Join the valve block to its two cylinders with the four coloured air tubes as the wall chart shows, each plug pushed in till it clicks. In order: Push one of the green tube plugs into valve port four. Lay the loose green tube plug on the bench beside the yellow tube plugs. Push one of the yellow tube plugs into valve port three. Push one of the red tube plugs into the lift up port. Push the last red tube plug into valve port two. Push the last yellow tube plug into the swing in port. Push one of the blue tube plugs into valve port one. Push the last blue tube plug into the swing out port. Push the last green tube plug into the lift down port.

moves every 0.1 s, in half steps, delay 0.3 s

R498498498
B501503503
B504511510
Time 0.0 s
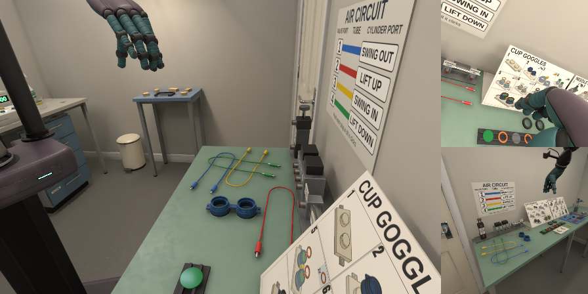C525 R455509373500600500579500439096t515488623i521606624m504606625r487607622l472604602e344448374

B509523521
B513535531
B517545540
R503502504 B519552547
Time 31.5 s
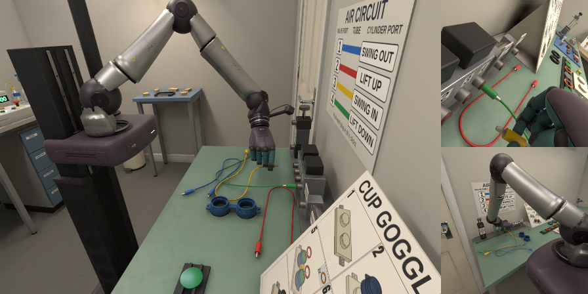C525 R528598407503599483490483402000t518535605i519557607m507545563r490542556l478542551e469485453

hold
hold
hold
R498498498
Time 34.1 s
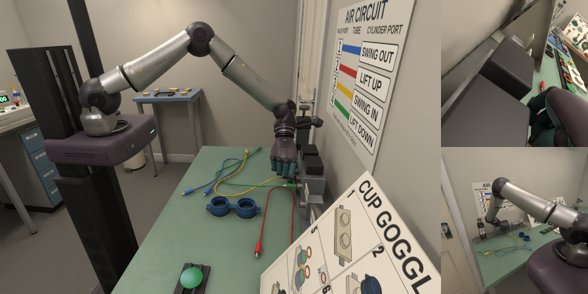C525 R542604401498598481477481405000t516536605i518557608m507545563r490542556l478542551e480501447

R494496499t500499500i500499500
R492492500t500498500i500502500
R490486500t500496501i500503500
R484472499t500491500i499509499m500499503r500499502l500499501
R478458492t500491501i498510499m500500506r500500504l501497503
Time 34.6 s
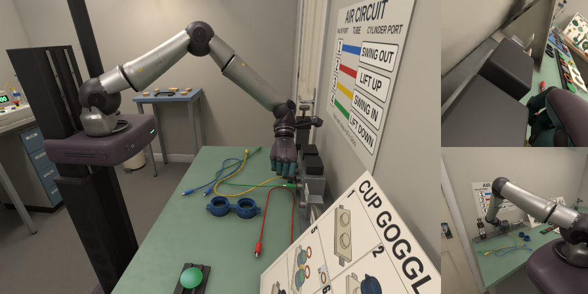C525 R542604401499598481477481405001t516535605i519558608m507545563r490543556l478542551e480501447

R474456464503500493500t501495500i499506500m500498507r500499504l500499504
R469464429503500487500m500500506r500498506l501498504e477446468
R467476397506500480500t501501500m500500505r500498505l501499506
R465486377508500478500r500499505
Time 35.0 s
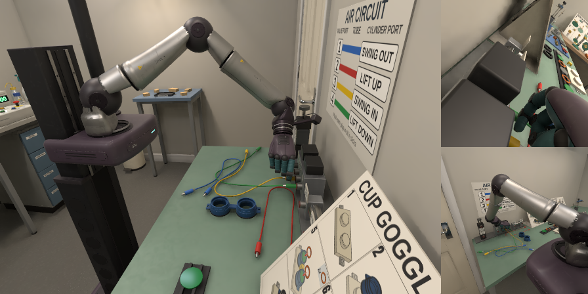C525 R541602401499598481477481404010t516529606i518564608m507544565r490542557l478541551e478497448

R465494368507498476500m500500502r500500502l500500503
R464502364507498476500r500500502
R465516366507498476500l500500501
R468532374507500476500
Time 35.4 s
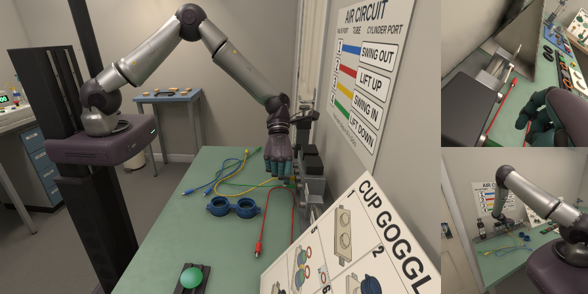C525 R536596388507598484476486404015t517526606i517568608m507544573r490540564l479539558e475489442

R481554396509500476500
R499570423507500476500m500500501
R514574450506500480500e534558469
R525568472503498485500
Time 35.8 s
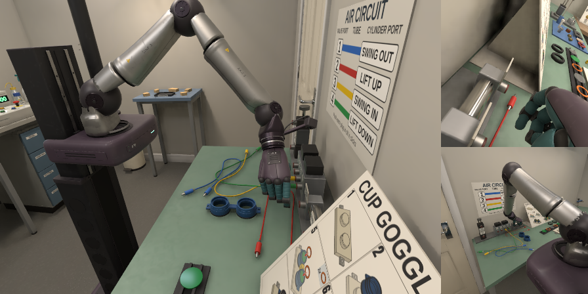C525 R532598367519597488476493403014t517527606i517568608m507544574r490540566l479539560e474486434

R522554485
R513542493501500496500
R504526497
R500514500
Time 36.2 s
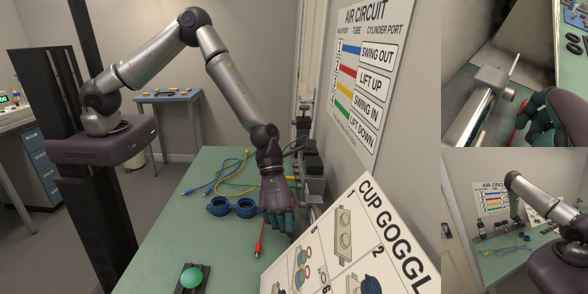C525 R533609357530595491475499403014t517527606i517568608m507543574r490540566l479539560e479494429

hold
hold
hold
hold
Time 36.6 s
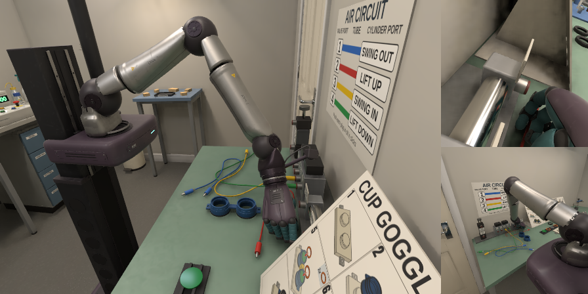C525 R535615357532594492475500403014t517527606i517568608m507543574r490540566l479539560e482499428

R487500505
R473500509501504504500t500499501
R460500514504516509500
R452500516506528517500i499500500
R451500518509536523500
R451500518511538526500
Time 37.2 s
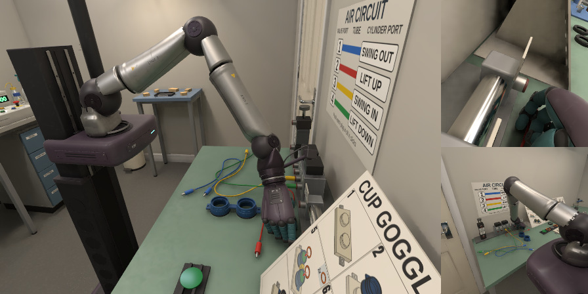C525 R534615357531595492475500403014t518527606i518568608m507543574r490540566l479539560e482499429

R453500520513540526500t499499500
R458498515513540526500
R473482508512542520500
R487466495509544513500t499500500
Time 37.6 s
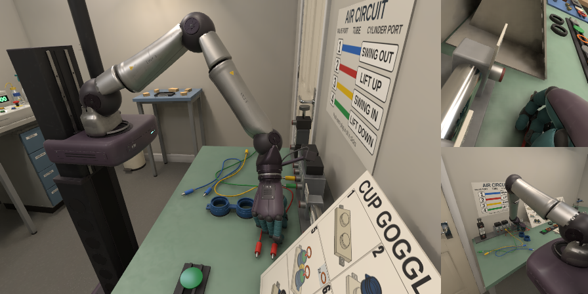C525 R527615360521597491460500408014t518526607i517568608m507543574r490540566l479539560e480497426

R496460472506554507500
R496466452505566505500t500501500e507534435
R496478442505572503500e511550424
R495486446505568503500
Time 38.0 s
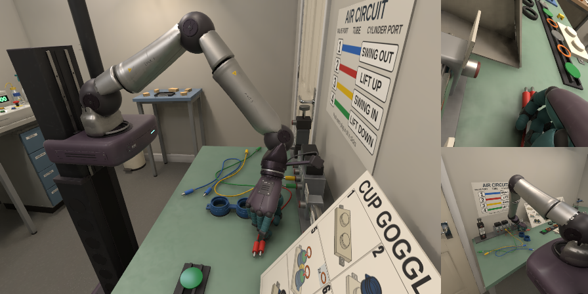C525 R521613362508600494440500420015t517526607i517568608m507543574r490540566l479539560e480497420

R494492462504548501500
R496496480
hold
R498498498500504500500
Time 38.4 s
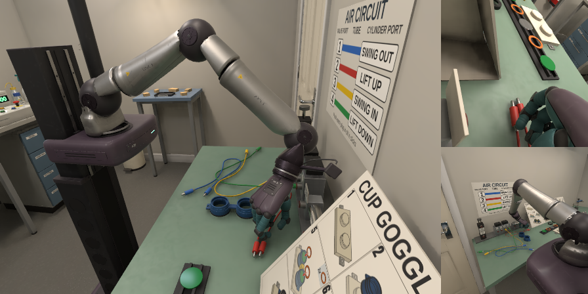C525 R521609354504600494416500446014t517526607i517568608m507543574r490540566l479539560e481503410

hold
hold
R480502510
R462506522
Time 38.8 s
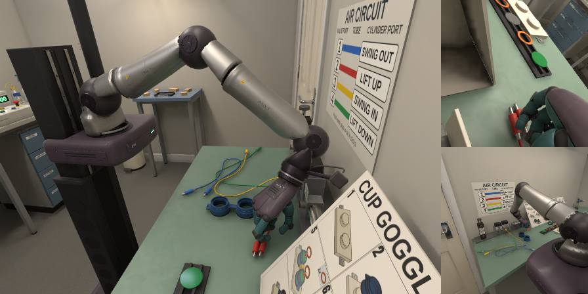C525 R521608352503600495410500456014t517526607i517568608m507543574r490540566l479539560e482505407

R446512534
R440518537
R453526530
R469532519
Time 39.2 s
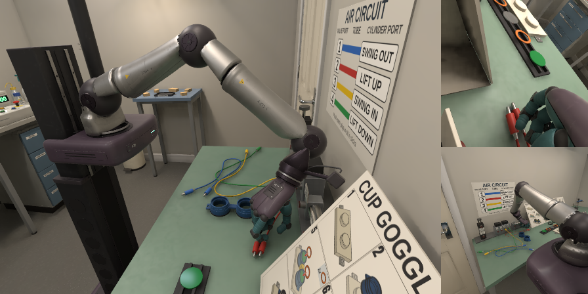C525 R519609353503600495410500456014t517526607i517568608m507543574r490540566l479539560e481504408

R486528509
R492520502
R492510502
R488504500
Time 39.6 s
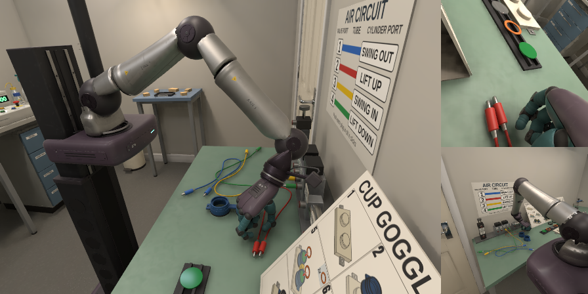C525 R511612358503600495410500456014t517526607i517568608m507543574r490540566l479539560e481500411

R476502501
R468500502
R462500502
R462498502500502500500i500501501
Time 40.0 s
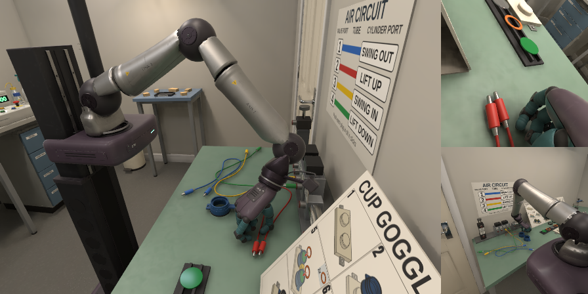C525 R510615358503600495410500456014t517526607i517567607m507543574r490540566l479539560e481501411

R473484499500508500500
R491468496500520500500
R518462480500536500500
R538466466502548500500
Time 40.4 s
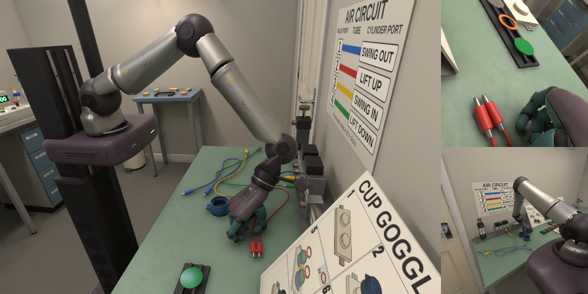C525 R505615358503600495410500457014t517526607i517567607m507543574r490540566l479539560e480498412

R545478460502556500500
R543486463502552500500
R528492476500538500500
hold
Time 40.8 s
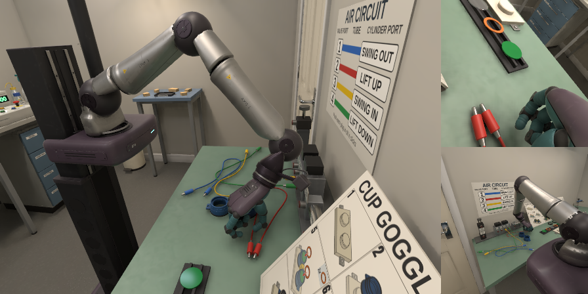C525 R506610356502600494404500471014t517527607i517568608m507543574r490540566l479539560e480499409

hold
hold
hold
hold
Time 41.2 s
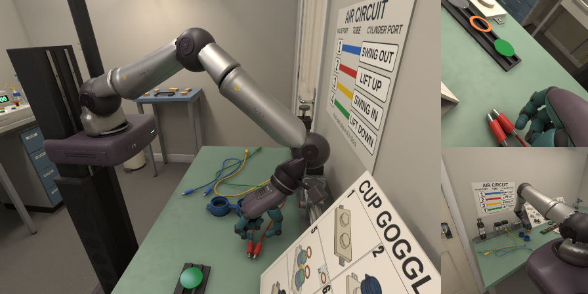C525 R512608352501600495400500494014t517527607i517568608m507543574r490540566l479539560e481507403

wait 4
R509502514500496500500
R518508527500492500500e504508509
R524516538500488500500
R524524538500486500500
R518528527
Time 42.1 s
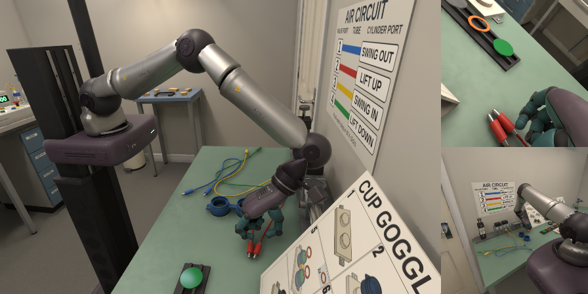C525 R512608352501600495400500495014t517527607i517568608m507543574r490540566l479539560e481507402

R509530516500492500500
R503522505
R502516502
R511506502
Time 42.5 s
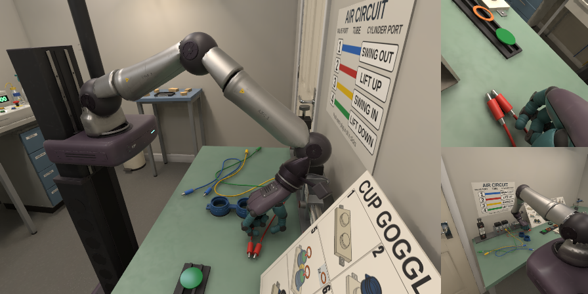C525 R516612357501600495401500488014t517527607i517568608m507543574r490540566l479539560e482509405

R520502506i500499499
R533502510
R539502510
R537500509
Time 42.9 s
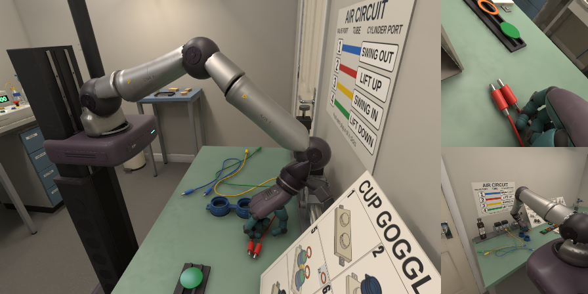C525 R517615358501600494401500486014t517527607i517568608m507543574r490540566l479539560e483512405

R528498507t500499500
R515488505
R504476499
R487464486
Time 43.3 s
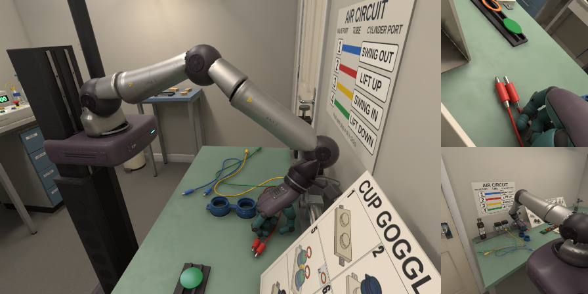C525 R523615359501600494401500486014t517527606i517568607m507543574r490540566l479539560e485517405

R472462471498500498500
R459470461
R456482456
R459490459498500500500
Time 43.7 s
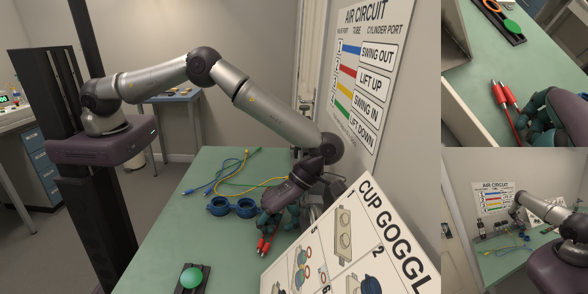C525 R525613360501600495401500486014t517526606i517567607m507543574r490540566l479539560e484516405

R467494466
R478496480498500500500
R488498490
hold
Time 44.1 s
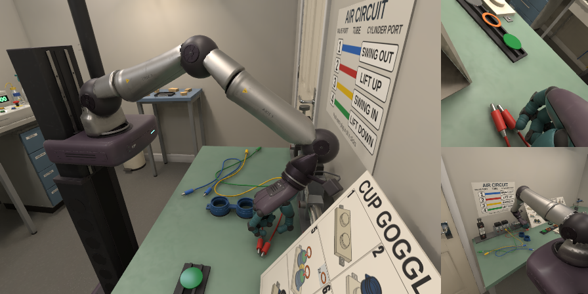C525 R519609353501600494401501486014t517526606i517567607m507543574r490540566l479539560e482510404

hold
hold
R500500510500482500500
R504500522500462500500
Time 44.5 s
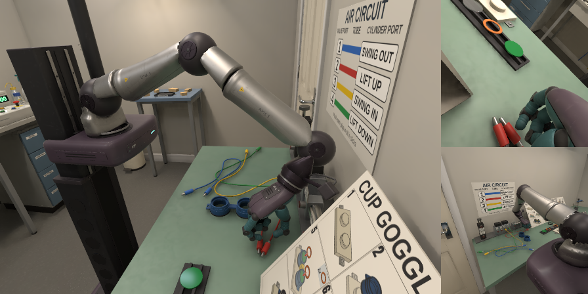C525 R516608351501600493401500486014t517526606i517567607m507543574r490540566l479539560e482509403

R507500533500444500500
R508500537500434500500
R508500539502428500500e490448549
R508500537502426502500
R508502537502426502500
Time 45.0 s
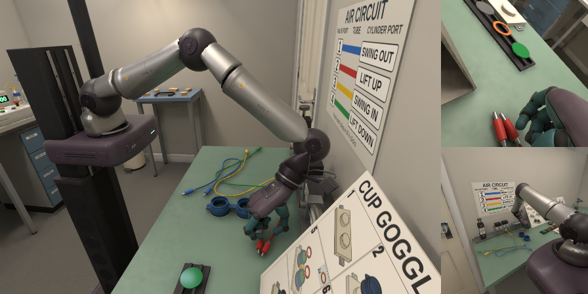C525 R517609353502600493404500472014t517526606i517567607m507543574r490540566l479539560e482506407

R508506537500428502500
R507512533500432500500
R506520527500440500500
R504526518500458500500
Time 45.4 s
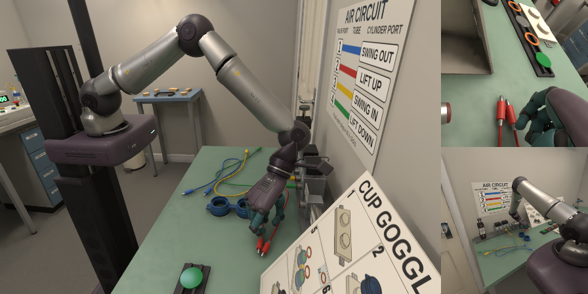C525 R518609359504600495422500437014t517526606i517567607m507543574r490540566l479539560e480498415

R500530510500476500500
R499524504
R494516499500498500500
R485506499500508500500
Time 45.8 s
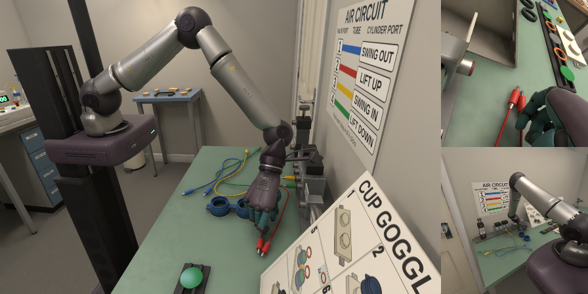C525 R520612364505600497447500415014t517526606i517567607m507543574r490540566l479539560e479494421

R475502497500518500500
R463500497500532500500
R456500495500542500500i500501501
R454500495500552500500
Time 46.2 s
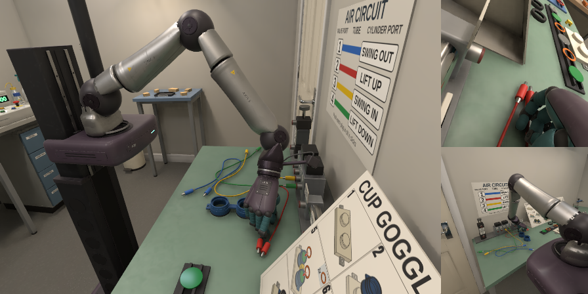C525 R520615364505600497450500413014t517526606i517567607m507543574r490540566l479539560e480496422

R456500493502556500500e502510471
R462500493502550500500e502510469
R471498496502540500500
R479486496500526500500
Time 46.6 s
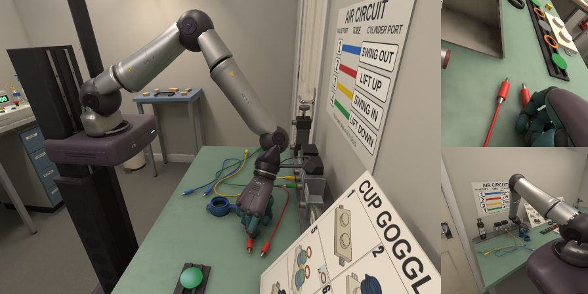C525 R514615364504600496434500425014t517526606i517567607m507543574r490540566l479539560e480496420

R489472496500518500500i499501501
R504464479498526500500
R515462462498542498500
R522472447496556499500i500500499
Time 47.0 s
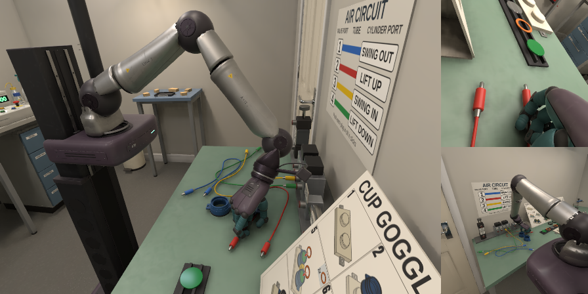C525 R509615363504600496418500442015t517526606i517568608m507543574r490540566l479539560e480497417

R525484444495560497500
R522494449496558499500
R516498460498552498500
R509498474498536498500
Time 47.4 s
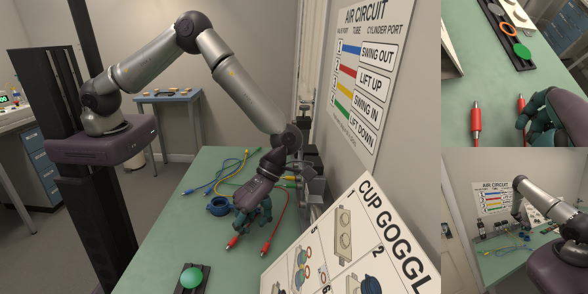C525 R510609358503600494409500459015t517526606i517568608m507543574r490540566l479539560e480498413

hold
hold
hold
hold
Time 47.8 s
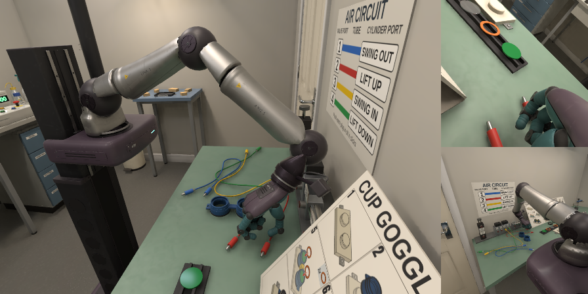C525 R513609351501600491401500487015t517526606i517568607m507543574r490540566l479539560e482507405

R501510494500502500500
R503520487498506500500
R503530485
R503534485498506500500
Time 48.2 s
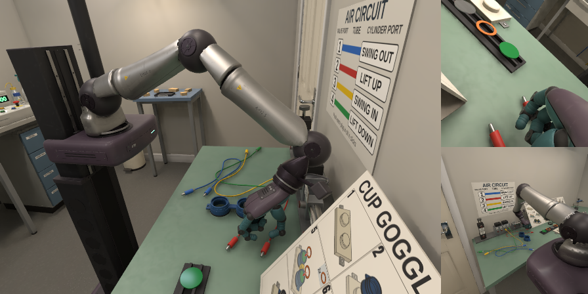C525 R514608351501600490401500490015t517526606i517568607m507543574r490540566l479539560e482507404

R500532492498504500500
R499526494
R500516498
hold
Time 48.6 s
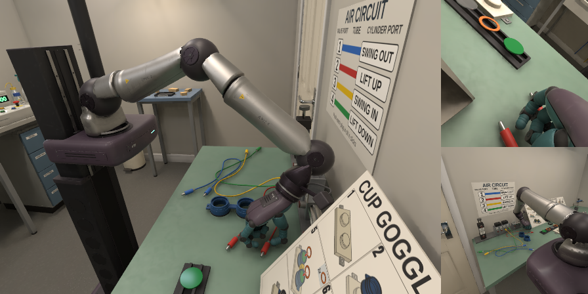C525 R515613348500599489400500493015t517526606i517568607m507543574r490540566l479539560e483512403

hold
Ri500499501
hold
Rt501500501
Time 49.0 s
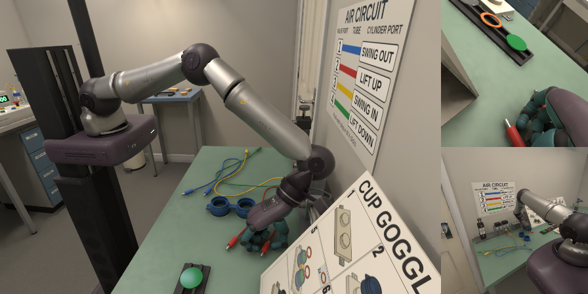C525 R515615348501599489400500494014t517526606i517568607m507543574r490540566l479539560e483515402

Rt501504501i500495501
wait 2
Rt500503500i500495500
hold
Rt500502500i500495500
Rt500503501i500496501
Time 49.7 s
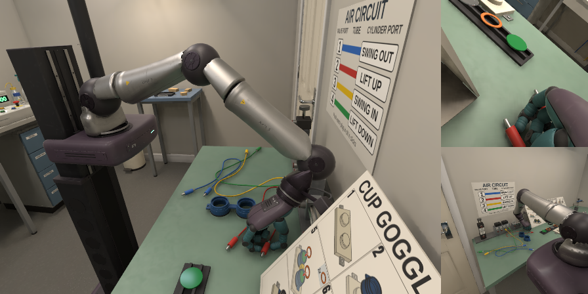C525 R515615348501599489400500494009t517529606i518563608m507543574r490540566l479539560e483515402

Rt500501500i500498500
Rt501507497i501494496m500500497r500500497l500501498
Rt502513494i503489493l501500497
R496504501t502514493i503488492m500500497r500500497
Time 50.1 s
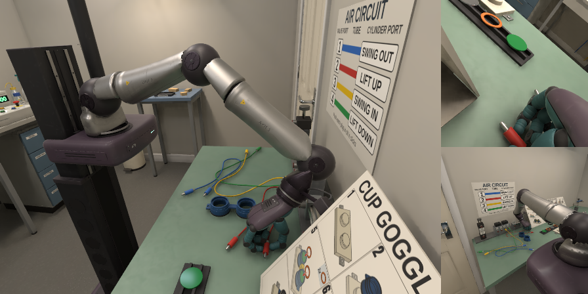C525 R515615348500599489400500494005t517531606i518559607m507543574r490540566l479539560e483515402

R496492501t502514494i502487494m500500497r500500497l501501497
R496478501i499487494m500500497r500500497l501500497
R498464502m500500497r500500497
R499456506t504513494i502486492m500500497r500500497l500500498
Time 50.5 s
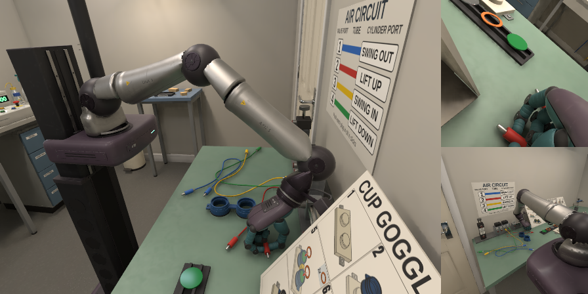C525 R515615348500599489400500494000t517535604i522557605m507544572r490540563l479539557e483515402

R499464506m500500497l500500498
Rm500500497r500501497
Ri503486492m500500497l500501498
hold
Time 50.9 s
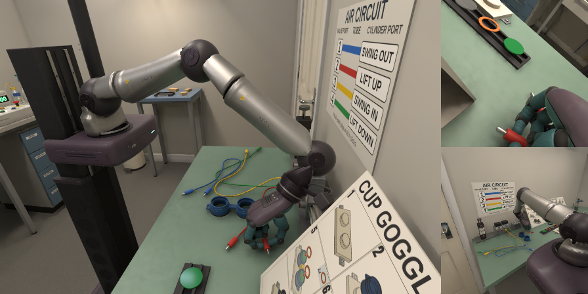C525 R515611348500599489400500494000t516535605i519557607m507544568r490540560l479539554e483512402

hold
Rm500501498r499501499l500501499
R496490501
R495470503500496498500
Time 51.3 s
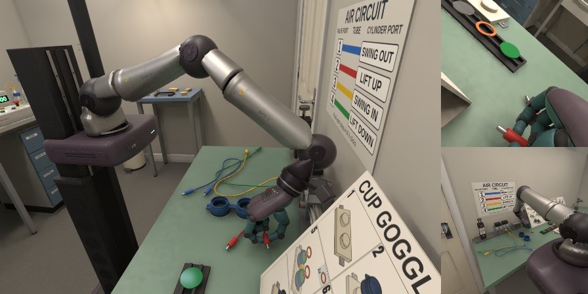C525 R515609349500599489400500494000t517535605i519557607m507544564r491541557l479540552e482511403

R491440508500488498500t504514493r500502499l500501500e486446513
R489408515500476500500e473416528
R488380519500464500500
R486362521500458500500
